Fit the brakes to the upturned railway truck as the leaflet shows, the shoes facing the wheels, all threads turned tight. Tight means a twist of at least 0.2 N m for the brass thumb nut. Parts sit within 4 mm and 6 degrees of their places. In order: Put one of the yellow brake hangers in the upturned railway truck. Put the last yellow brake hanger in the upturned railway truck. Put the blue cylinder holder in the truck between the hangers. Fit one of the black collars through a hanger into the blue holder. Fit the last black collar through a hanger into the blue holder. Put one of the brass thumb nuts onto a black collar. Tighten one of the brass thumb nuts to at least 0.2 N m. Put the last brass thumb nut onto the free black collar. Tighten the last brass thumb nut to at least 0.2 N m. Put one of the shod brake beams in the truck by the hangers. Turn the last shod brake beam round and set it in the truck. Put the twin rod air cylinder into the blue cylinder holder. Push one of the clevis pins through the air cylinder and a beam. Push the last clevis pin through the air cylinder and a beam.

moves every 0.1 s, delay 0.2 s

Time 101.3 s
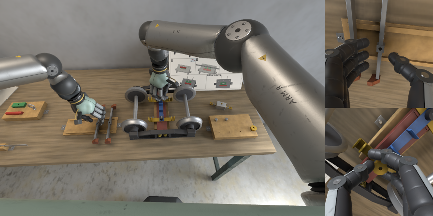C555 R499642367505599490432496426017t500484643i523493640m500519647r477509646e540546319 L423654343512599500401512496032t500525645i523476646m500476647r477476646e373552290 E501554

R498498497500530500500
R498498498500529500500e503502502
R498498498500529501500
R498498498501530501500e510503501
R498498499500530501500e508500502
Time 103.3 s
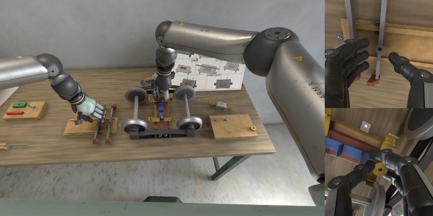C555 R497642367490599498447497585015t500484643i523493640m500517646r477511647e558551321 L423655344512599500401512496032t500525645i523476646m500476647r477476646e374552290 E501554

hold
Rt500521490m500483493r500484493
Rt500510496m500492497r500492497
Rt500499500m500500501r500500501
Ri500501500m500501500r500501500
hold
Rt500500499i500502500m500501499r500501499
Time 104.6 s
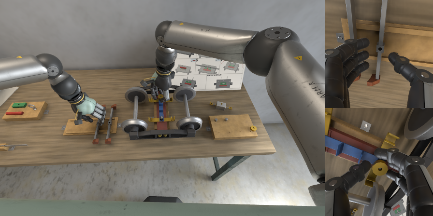C555 R497642367489599498447497585033t500475644i523507643m500526647r477522646e558551321 L423655344512599500401512496032t500525645i523476646m500476647r477476646e373552290 E501554

Rt500495501i500509501m500498500
R502492497t500495502i500505501
R502483497500499500500t500492502i500504501m500501500r500501500e499484500
R514481494500488500500r500502500e508478499
R532487490501472499500t500499500i500502500e522480498
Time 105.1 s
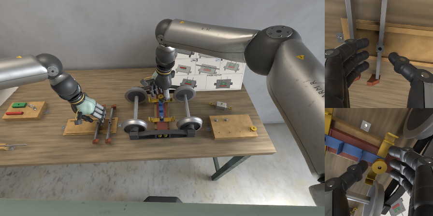C555 R497640367489599498447496585037t500471645i523525646m500526647r477526646e558550321 L423655343512599500401512496032t500525645i523476646m500476647r477476646e373552290 E501554

R546495486501460499500t500502499e534483496
R554499484501453499500t500504499i500501500
R556500484501451499500
R556500483501450500500t500502500
R555500482501449500500
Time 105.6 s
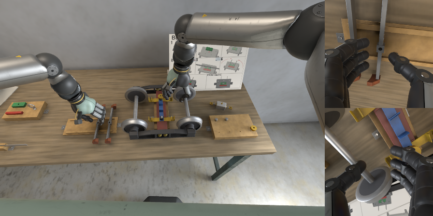C555 R518636361494600494407496536040t500470645i523527647m500527647r477528646e573538319 L423654344512599500401512496032t500525645i523476646m500476647r477476646e373552290 E501554

R556500482502449500500e532481486
R555501483502450500500e532483484
R555501483502450500500e536493482
R556501483502450501500e540504480
R556500484501450501500e541505477
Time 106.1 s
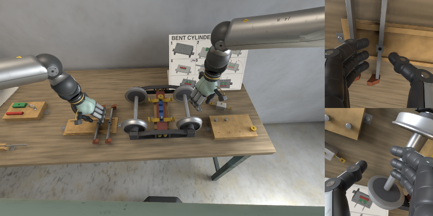C555 R547637353500600494416496445039t500471645i523527647m500527647r477528646e593529312 L423655344512599500401512496032t500525645i523476646m500476647r477476646e373552290 E501554

R556501483501449501500e540506474
R555501483501449501500
R555500483501449501500
R555500484501450501500
R556503483501449501500
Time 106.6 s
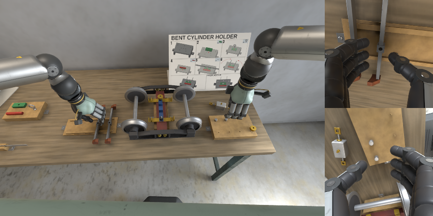C555 R577637344502600496496496400039t500471645i523527647m500527647r477528646e616531297 L423655344512599500401512496032t500525645i523476646m500476647r477476646e373552290 E501554

R555506483500449500500
R543517487500459500500
R528532492500473500500e511526493
R515534495500485500500e508531498
R506526498e502524503
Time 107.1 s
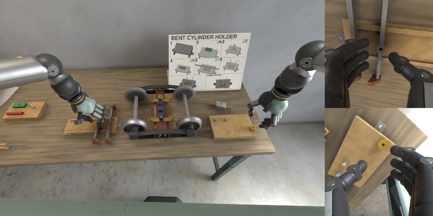C554 R604643337502600498572497431039t500471645i523527647m500527647r477528646e630532282 L423654344512599500401512496032t500525645i523476646m500476647r477476646e373552291 E501554

R500513499e500513503
R499504498
hold
hold
hold
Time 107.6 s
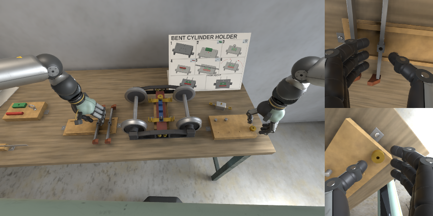C555 R607653336502600498578497437039t500471645i523527647m500527647r477528646e633542280 L423655344512599500401512496032t500525645i523476646m500476647r477476646e373552290 E501554

hold
R499499500
R498499500
hold
R499499499
hold
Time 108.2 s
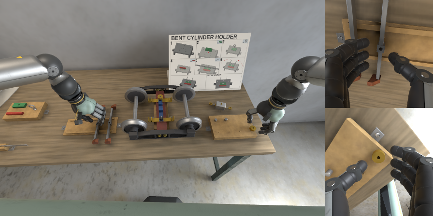C555 R606653336502600498577497437039t500471645i523527647m500527647r477528646e632542281 L423655344512599500401512496032t500525645i523476646m500476647r477476646e373552290 E501554

hold
R500507499500501499500e499507503
R499514499t500501500i500498500m500498500r500499500e499514504
R499516499500501500500t500505500i500495500m500495500r500495500e499516504
R500513499t500508500i500491500m500491500r500492500e500515502
R501508499t500511500i500490500m500490500r500489500
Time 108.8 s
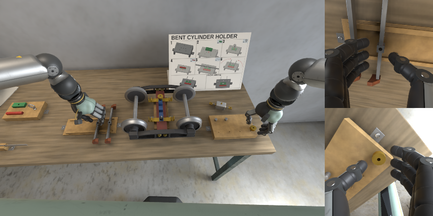C554 R606656336503600497577496436038t500471645i523527647m500527647r477528646e632545282 L423654344512599500401512496032t500525645i523476646m500476647r477476646e373552290 E501554

Rt500505500i500495500m500495500r500495500
Rt500499500i500496500m500499500r500495500
Rt500506498i500498499m500495498r500498499
Rt500518493i500492497m500489496r500493497
Rt500528487i500487495m500484494r500488495
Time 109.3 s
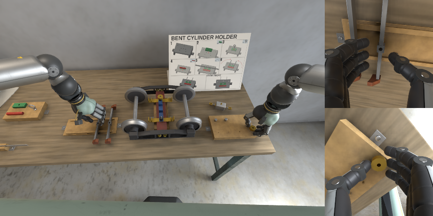C554 R606660337503600498577496436025t500478645i523517647m500520647r477518646e632549282 L423655344512599500401512496032t500525645i523476646m500476647r477476646e373552291 E501554

Rt500527486i500487495m500481493r500488495
Rt500522489m500476491r500492497
R499498499t500514494i500497499m500472490r500497500
R499490499t500510497i500501501m500475492r500501501
R499479499t500508498i500503502m500477494r500502502
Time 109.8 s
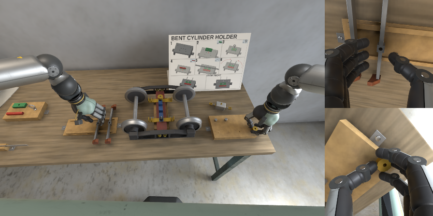C555 R606660337503600498577496436019t500490641i523503641m500527648r477505641e632549282 L423655344512599500401512496032t500525645i523476646m500476647r477476646e373552290 E501554

R497465499500499500500t500507498m500478494r500502502
R492454499500496500500t500506498i500503502m500480494r500503502
R483448499500491500500t500505499i500503502m500482495r500503502
R472448500500486500500t500503499i500504501m500484495r500504501
R458456501499480499500t500502499i500504501m500486496r500504501e484471518
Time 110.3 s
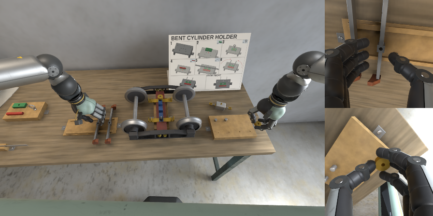C555 R604647337503600498578497438021t500486644i523505643m500525649r477507644e634544278 L423655344512599500401512496032t500525645i523476646m500476647r477476646e373552290 E501554

R448468501499474499500t500501499i500504501m500488496r500504501e476469526
R442481501499471500500i500503501m500489497r500504501e472477530
R438490500499469500500m500487496r500502501e469485533
R438496500500469500500t500508498i500499500m500486496r500499500e465489535
R438499500500469501500t500511496i500498499r500497499e462491534
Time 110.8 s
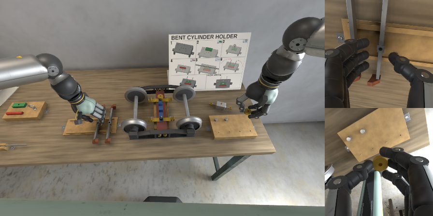C554 R582626338504600499596496473022t500481645i523511645m500521648r477512645e626531287 L423654344512599500401512496032t500525645i523476646m500476647r477476646e373552290 E501554

R439499501500469501500t500512496i500497499m500486496
R438499501500468501500t500510497i500498500
R438499501500468500500t500508497i500500501m500488496
R439500501500469500500t500507498r500501500
R439499501501469501500t500505498i500502500m500488496
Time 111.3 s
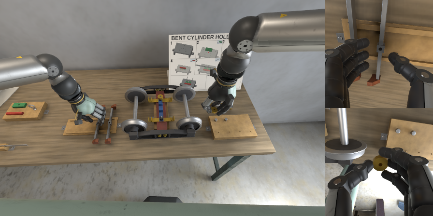C555 R548626339504600501595496532021t500482645i523509644m500521648r477510645e605526304 L423655344512599500401512496032t500525645i523476646m500476647r477476646e373552290 E501554

R439499501501469501500t500504499i500502500m500489496r500502501e447495517
R439499501500469501500t500504499m500490497r500502501e444495514
R442502501500470500500m500488496
R454513501501476501500t500506498
R470525500501484501500
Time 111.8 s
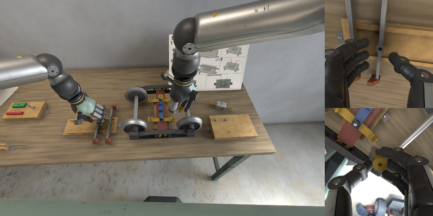C555 R514626340503600502561497580022t500481645i523511645m500520648r477512645e576523315 L423655344512599500401512496032t500525645i523476646m500476647r477476646e373552290 E501554

R487526500500492501500
R498520500
R502510499
hold
hold
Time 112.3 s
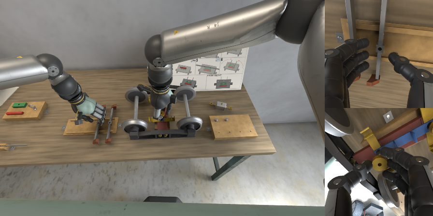C555 R499636340502600502537497593022t500481645i523511645m500520647r477512646e561530318 L424655344512599500401512496032t500525645i523476646m500476647r477476646e374552290 E501554

hold
hold
hold
R502499499
R503499498
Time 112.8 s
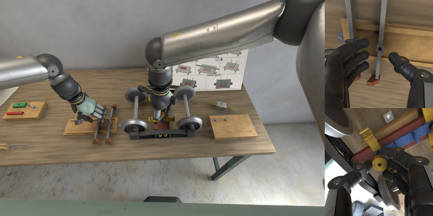C555 R499637340501600503537497593022t500481645i523511645m500520647r477512646e561530319 L423655344512599500401512496032t500525645i523476646m500476647r477476646e374552290 E501554

hold
hold
hold
R501501499
R501503499501500501500
R501504500
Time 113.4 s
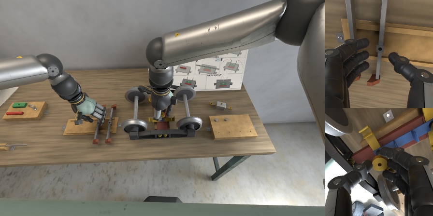C555 R500637340501600503538497593022t500481645i523511645m500520648r477512646e562530319 L423655344512599500401512496032t500525645i523476646m500476647r477476646e374552290 E501554

R501504499
R501505499
R501505499
R501505499
hold
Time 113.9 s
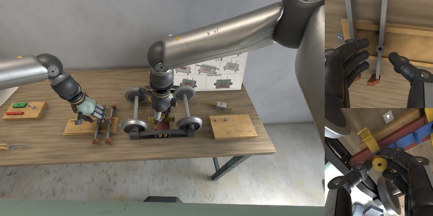C555 R500640340501600503538497593022t500481645i523511645m500520647r477512646e562532319 L423655344512599500401512496032t500525645i523476646m500476647r477476646e374552290 E501554

R501499499
hold
hold
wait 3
R500500499500523500500t500507498i500499500r500499500
R500500499500546500500t500508498
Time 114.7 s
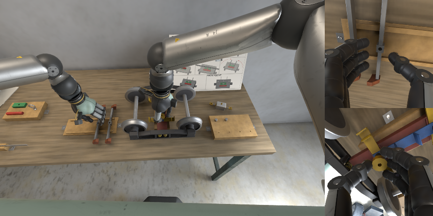C555 R500641340501600503538497593022t500481645i523511645m500520647r477512646e562532319 L423655344512599500401512496032t500525645i523476646m500476647r477476646e373552290 E501554

R500500499500554500500
R501500499500555500500t500507498m500490497
R501500499500555500500t500506498i500501500r500501500e496505501
R501500499500556500500t500505498m500491497e494500500
R501500499500556500500t500504498e494499500
